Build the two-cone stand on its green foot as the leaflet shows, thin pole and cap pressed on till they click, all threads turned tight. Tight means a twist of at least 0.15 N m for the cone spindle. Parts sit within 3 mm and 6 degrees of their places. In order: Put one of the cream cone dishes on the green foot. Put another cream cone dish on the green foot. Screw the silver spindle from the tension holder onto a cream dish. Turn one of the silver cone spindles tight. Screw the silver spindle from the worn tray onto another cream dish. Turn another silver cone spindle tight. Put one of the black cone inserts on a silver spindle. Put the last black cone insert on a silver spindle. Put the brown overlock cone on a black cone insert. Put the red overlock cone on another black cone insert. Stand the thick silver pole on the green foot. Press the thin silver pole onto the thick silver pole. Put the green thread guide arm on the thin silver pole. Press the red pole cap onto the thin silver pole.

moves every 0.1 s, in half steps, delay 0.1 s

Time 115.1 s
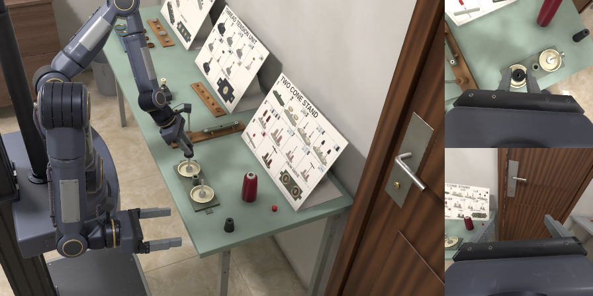C542 R480735438596511526528476407110e426654446 L482797570552585493488500401029e429684615

L498548500
L498550500
L498544501
L496536501
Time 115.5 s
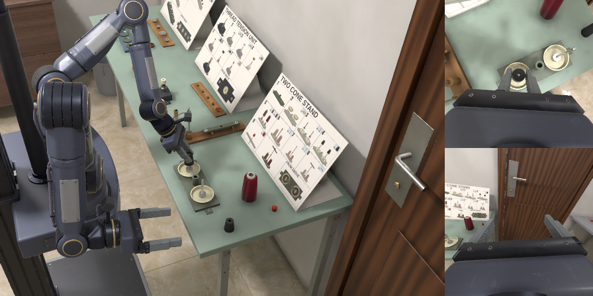C542 R480735438596511526528476407110e426654446 L482807570552585494488500401029e435695618

L496522499
L498510500
hold
hold
